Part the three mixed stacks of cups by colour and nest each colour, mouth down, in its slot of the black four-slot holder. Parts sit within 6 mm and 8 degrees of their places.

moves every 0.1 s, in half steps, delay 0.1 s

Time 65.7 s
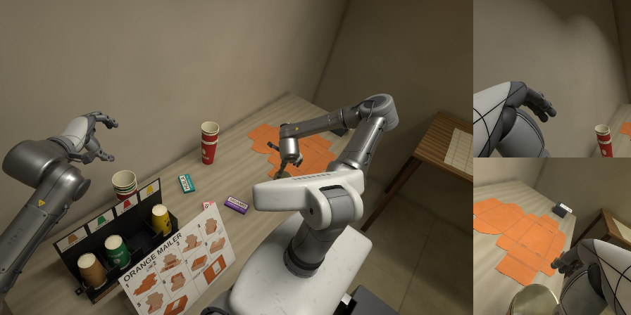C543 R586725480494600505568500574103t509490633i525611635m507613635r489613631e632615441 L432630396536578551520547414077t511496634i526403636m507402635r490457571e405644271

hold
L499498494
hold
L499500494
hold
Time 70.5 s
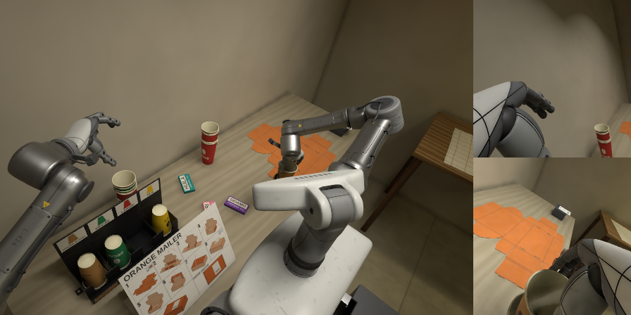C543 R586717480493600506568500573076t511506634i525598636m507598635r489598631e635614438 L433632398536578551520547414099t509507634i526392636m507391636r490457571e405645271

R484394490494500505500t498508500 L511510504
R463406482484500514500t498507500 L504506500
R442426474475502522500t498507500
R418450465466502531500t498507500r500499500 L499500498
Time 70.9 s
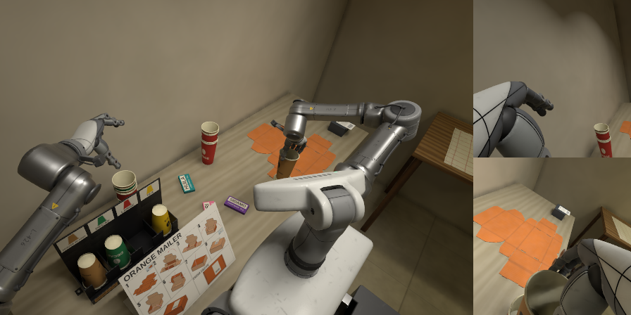C543 R578696477484599496568514572074t511507634i525598636m507598635r489598631e644612430 L435634399535578551521547414104t509510633i526387635m507388636r490457571e405647273

R401466457458502537500t498507500
R393474452455504540500t498507500
R393476452454504543500t497507500
R392478451454504543500t497507500
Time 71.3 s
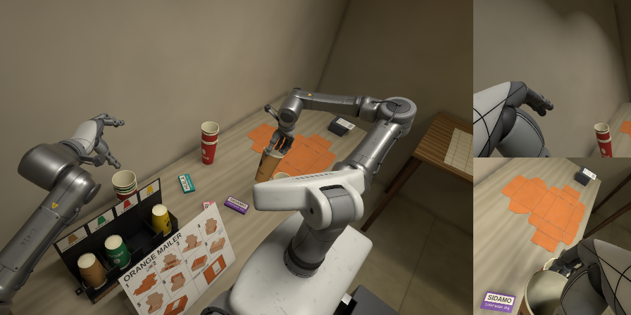C543 R556690467458585468561552560074t511507634i525597636m507597635r489597631e639612434 L435635399535578551521547414104t509510633i526387635m507388636r490457571e405648274

R393478448455504545500t497506500r500499500
R391480449455504545500t497506500
R392480451455504545500t497506500e459502530
R391482449456504544500t497506500e455504532
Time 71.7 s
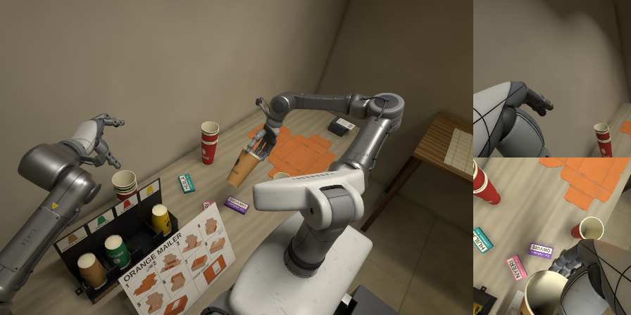C543 R532685456436555447541584537073t512508634i525597636m507597635r489597631e632612440 L435634399535578551521547414104t509510633i526387635m507388636r490457571e405647273

R389482450457504546500t497506500r500499500e453508532
R390484447457506546500t497506500
R390484447457506546500t496506500
R389486445457506546500t496506499
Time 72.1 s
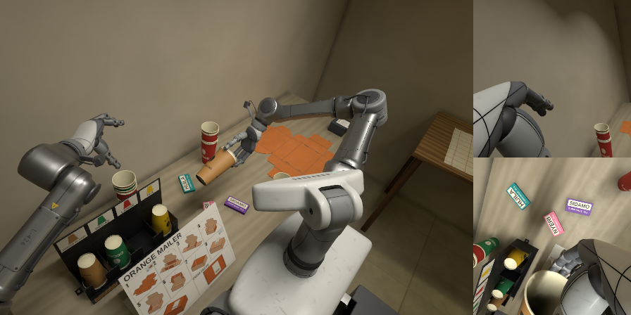C543 R508679446423514438512599508073t512508634i525597636m507597635r489596631e622615447 L435634399535578551521547414104t509510633i526387635m507388636r490457571e405648273

R387486444457506546500t496506499
R387486444457506546500t496506499r500499500
R386486442457506546500t496505500m500497500e431590540
R386486442457506546500t497504500i500498500m500498500e422612536
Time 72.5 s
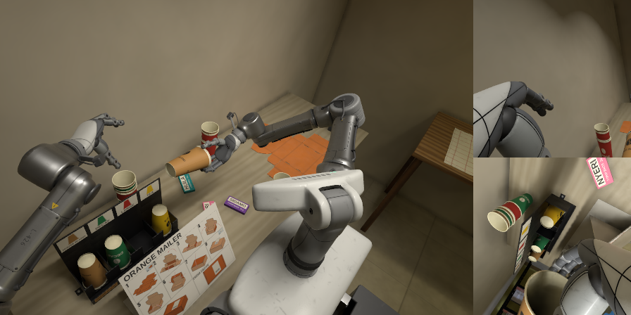C543 R484674435424470442479595479072t512508634i525597636m507597635r489595631e609629455 L435634399535578551521547414104t509510633i526387635m507388636r490457571e405647273

R388488441459508545500t498503500m500499500e418634527
R398490445464508541500t498503500i500499500m500499500e418640513
R412490452468506536500t498502500e421630501
R436488466477504526500t498502500
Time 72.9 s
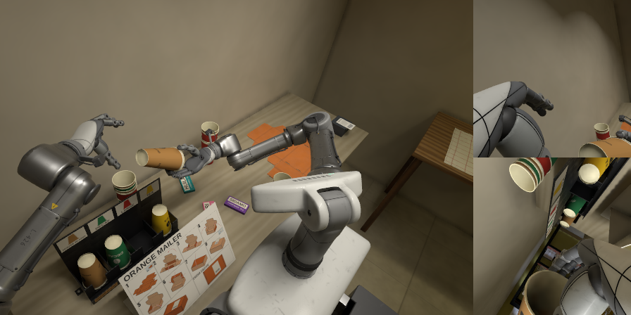C543 R463670426437436456452577457073t512507634i525597636m507597635r489595631e593654459 L435634399535578551521547414104t509510633i526387635m507387636r490457571e405647273

R460496474485504516500t498503500i500498500
R483498486492504506500t498505500i500497500m500498500
R497500493496502502500t498506500
Rt498505500
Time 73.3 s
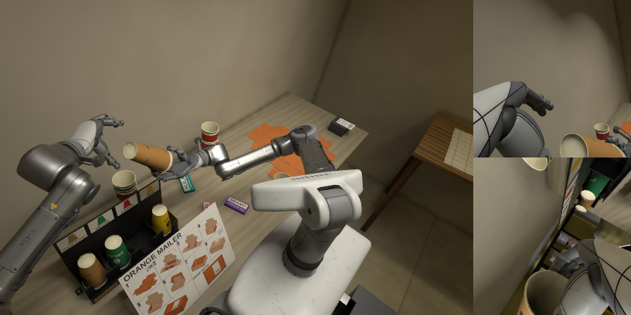C543 R458669423442429461446570453073t512507634i525597636m507597635r489595631e588663458 L435634399535578551521547414104t509510633i526387635m507387636r490457571e405647273

Rt498504500i500498500
Rt498503500i500499500
Rt498503500
Rt498503500 L502498499
Rt498503500
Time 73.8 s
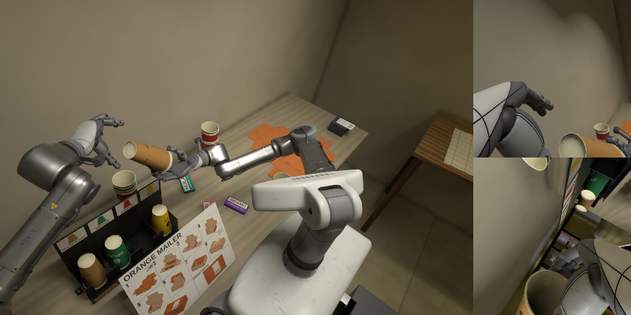C543 R458669423442429461446570453073t511507634i525597636m507597635r489595631e588663458 L435634399535578551521547414104t509510633i526387635m507387636r490457571e405647273

Rt498504500
Rt498504500i500498500
Rt498505500
Rt497505500
Rt498504500 L506504499t501494501i500504501m500503500
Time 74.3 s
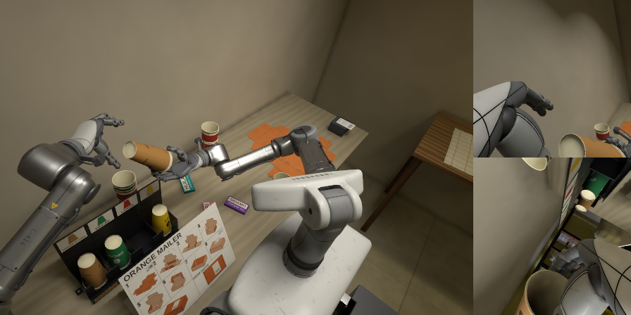C543 R458669423442429461446570453073t511507634i525597635m507597635r489595631e588663458 L435634399535578551521547414104t509510633i526387635m507387636r490457571e405647274

Rt498504500 L512514503500496500500t502490501i500507501m500507500
Rt498504500 L519524509502494499500t502488501i500509500m500510500
Rt498504500 L526534513502494499500t502489500i500509500m500510500
Rt498504500 L527538516501494497500t502490500i500509500m500510500
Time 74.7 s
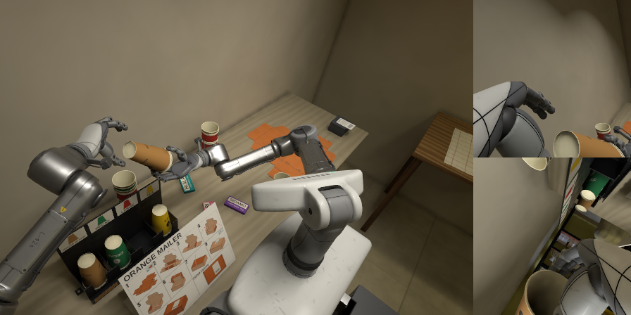C543 R458669423441429461446570453073t511507634i525597635m507597635r489595631e588663458 L438639401534578553524547415082t511496634i526398636m507398636r490457571e406652276

Rt498504500 L528536518t502490500i500510500m500510500
Rt498504500 L524528518t502490500i500510500m500511500
Rt498504500 L517520512t502490500i500510500m500511500
Rt498504500 L511510506t501491500i500510500m500511500
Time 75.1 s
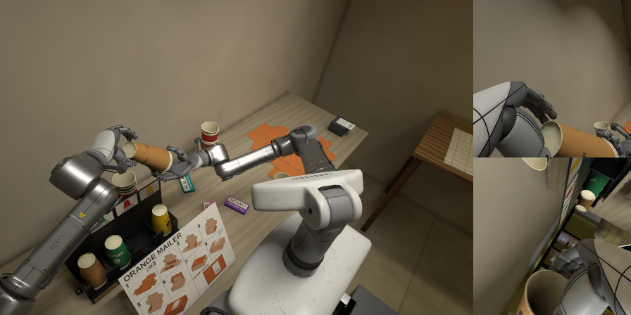C543 R458669423441429462446570453073t511507634i525597635m507597635r489595631e588663458 L442645405534577553526547416059t513485634i526410636m507410636r490457571e407658280

Rt498504500 Lt500503500i500505500m500501500
Rt498504499 L504500498i500505500
Rt498504500 Lt500498499i500502499m500503499
Rt498504500i499498500 Lt501492499i499503499m500505499r500499497
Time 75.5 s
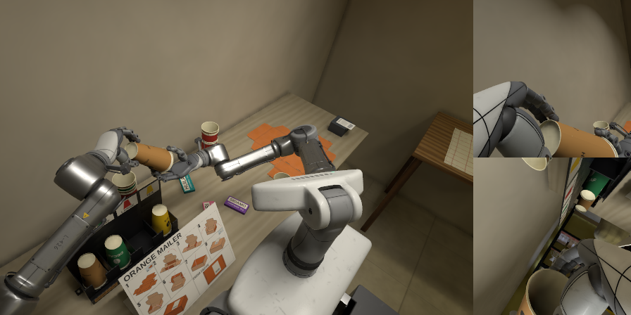C543 R458669423441429461446570453073t511507634i526597635m507597635r489595631e588663458 L443646405534577554526547416052t513485634i526418635m507414635r490457571e407660281

Rt498503500i499499500m500499500 L501498497t501492499m500505499r500500497
Rt499503500 Lt500493500i500504500r500500497
Rt499502500i500499500 Lt500493500r500500497
Rt499503500 Lt500493500r500500497
Rt498504500 Lt500493499m500504499r500500497
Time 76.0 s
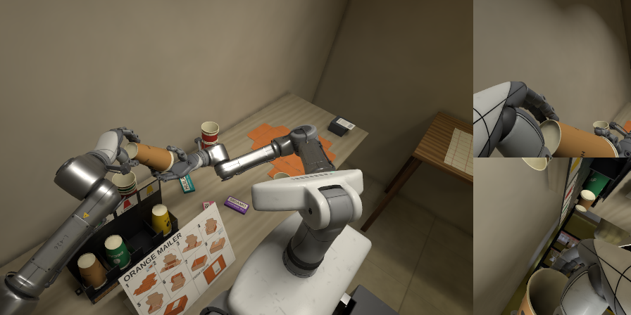C543 R458669423442429461446570453075t511506634i525598635m507597635r489595631e588663458 L443646405534577553526547416050t513483634i526419635m507415635r490456566e407660281

Rt498505500i499497501m500498500 Lt500494499r500499497
Rt499502500i500498500m500499500 Lt500494499
R500496496t500499500i500499500m501500500 L500496496501500502500t500494499r500499498
Ri500501500m500501500r500501500 L498496495t500494500r499499499
Lt500494500
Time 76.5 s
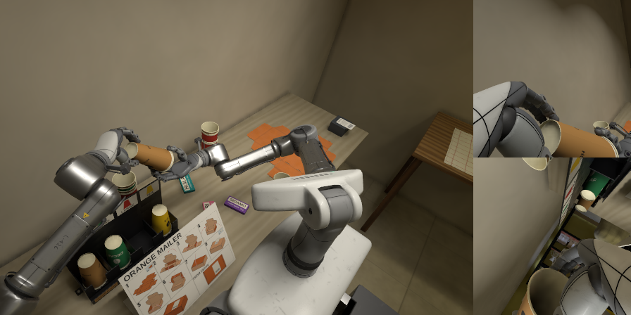C543 R458669423442429461446570453076t511505634i525598635m507598635r489595631e588663458 L443646405533578554526547416049t513483634i526419635m507416635r489455562e407659281

R501498497t500499500i500501500m500502500r500502500 L500496496t500493499i499504499m500504499
Ri500501500m500502500r500502500 Lt500492499i499505499
R502500499t499495500i500505500m500505500r500506500 L499494494t500492499
R507504501t498490500i500509500m500508500r500510500 L496490491t500492500m500504500
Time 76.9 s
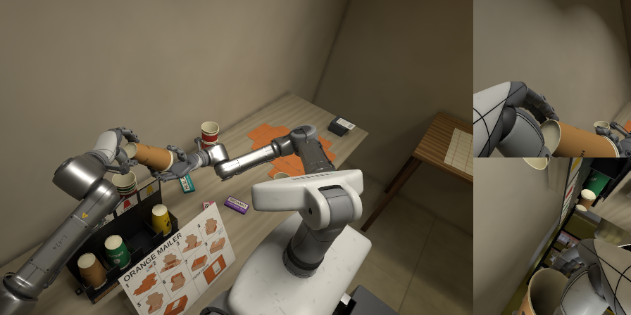C543 R458669423442429461446570453080t511504634i525600635m507600635r489597632e588663458 L443646405533578554526547416048t513483634i526420635m507417635r489454562e407659281

R519510507502500499500t498489500m500510500r500511500 L490488483499502503500t499492499
R533514516506500493500t499491499i499505500m500509500r500510500 L480494472498504505500t499493499
R555516525513498485500i499504500r500507500 L475514459494508511500t499493499
R578512535521498475500e560406506 L467540447489514518500t499493499
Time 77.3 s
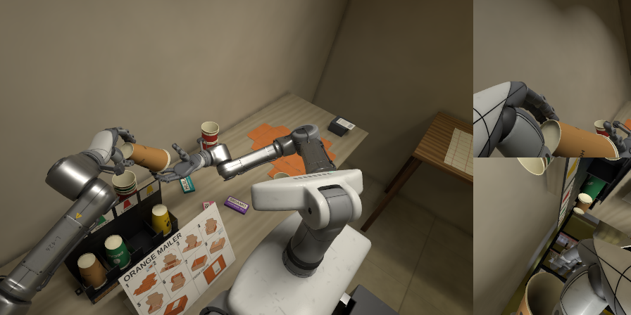C543 R462672426439432460448573455103t509491633i525611635m507612636r489611632e594658458 L439645401532579552523547415048t513482634i526420635m507418635r489454562e406655274

R601510544530498469500e572382500 L463562438485518525500t499493499
R622506550533498467500e585376483 L460580431483522530500t499493499
R632502552534498469500 L460590428482524532500t499493499
R636502552535498471500 L460592428482524532500t499493499
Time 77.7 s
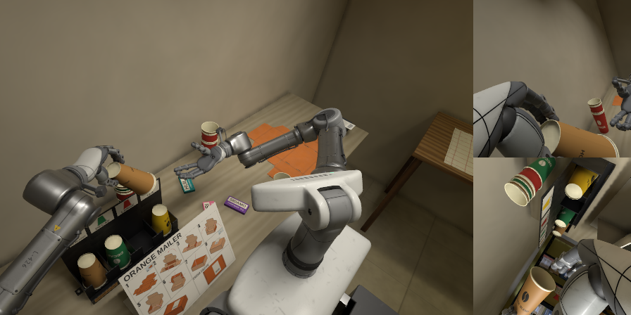C543 R484675435427456448467590471103t509490633i524610635m507613636r489613632e613634454 L431660388522589540502540409047t513482634i526420635m507418635r489454562e407650259

R638504551538498472500 L460594428481524531500t499493499
R636504552538498472500 L460594428479524531500t499493499
R633504551537500470500 L461594430480524533500t499493499
R631504550538502467500 L460594431480524533500t498493499
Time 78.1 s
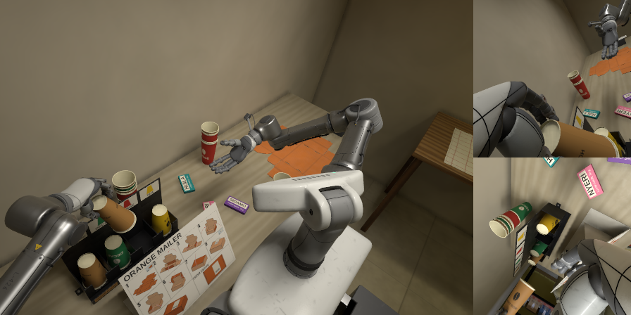C543 R512677445421487441487599496103t509490633i524610635m507613636r489613632e632619442 L421680373506597525478526406047t513482634i526420635m507418635r489454562e410648248

R626502550539500465500 L458594438483522530500t498493499e508502479
R622502550540500462500 L458592451486518526500t498493499
R617502550540500458500 L457584473489514520500t498493499
R611502550541500455500 L458574495492508512500t498493499i500503500
